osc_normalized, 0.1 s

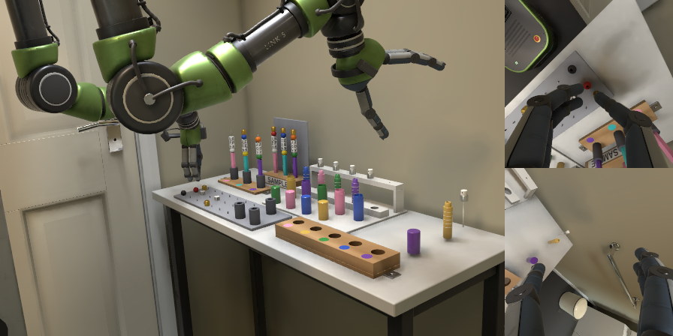R 578 -348 300, 78 -24 -58, 47 -39 79, 126, tips 0 -75 146, 12 74 147, -12 74 147. L 499 323 61, 1 1 -100, 72 70 2, 15, tips 0 17 146, 12 -16 147, -12 -16 147. Base. Camera -174 -952 416, 55 80 -24, 81 -58 -7

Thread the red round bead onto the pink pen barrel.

[0.000, 0.000, 0.000, 0.000, 0.000, 0.000, -1.00, 0.000, 0.000, 0.000, 0.000, 0.000, 0.000, 0.000, 0.000, 0.000, 0.000, 0.000, 0.000, 0.000, 0.000, 0.000, 0.75, 0.000, 0.000, 0.000, 0.000, 0.000, 0.000, 0.000, 0.000, 0.000, 0.000, 0.000, 0.000]
